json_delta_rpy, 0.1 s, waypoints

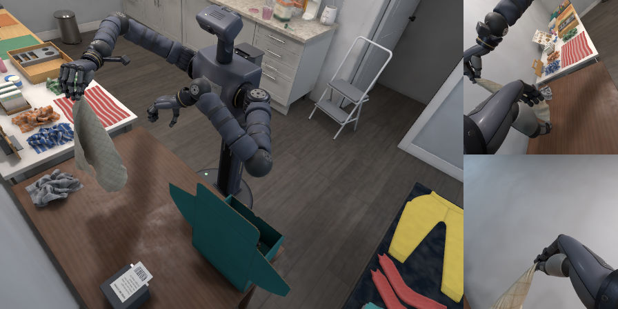R 650 -34 531, 60 48 -63, 50 39 77, 0, tips 15 43 126, 21 52 126, 5 47 126, -13 47 122, -28 49 110. L 411 55 377, 22 -11 -97, -43 88 -19, 47, tips 15 -14 124, 21 -77 126, 4 -77 125, -12 -77 122, -27 -80 109. Base. Camera 868 768 1057, -55 -44 -71, -70 71 11

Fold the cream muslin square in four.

{"right": {"position": {"x": -1.8, "y": -1.2, "z": 0.3}, "rotation": {"roll": -1.3, "pitch": 2.2, "yaw": -2.0}, "thumb": {"thumb_x": 2.3, "thumb_y": 27.2, "thumb_z": -11.4}, "index": {"index_x": -1.1, "index_y": -17.1, "index_z": -6.6}, "middle": {"middle_x": -0.4, "middle_y": -6.1, "middle_z": -3.2}, "ring": {"ring_x": 0.0, "ring_y": 0.5, "ring_z": 0.0}, "little": {"little_x": 0.5, "little_y": 0.8, "little_z": -0.1}}, "left": {"position": {"x": 11.2, "y": 3.5, "z": -13.0}, "rotation": {"roll": -5.1, "pitch": 1.8, "yaw": 6.9}, "grip": 0.44, "thumb": {"thumb_x": 0.0, "thumb_y": -4.0, "thumb_z": 0.0}, "index": {"index_x": 0.0, "index_y": 2.1, "index_z": -0.1}, "middle": {"middle_x": 0.0, "middle_y": 1.0, "middle_z": -0.1}, "ring": {"ring_x": 0.0, "ring_y": 1.3, "ring_z": -0.1}, "little": {"little_x": 0.0, "little_y": 2.4, "little_z": 0.0}}}
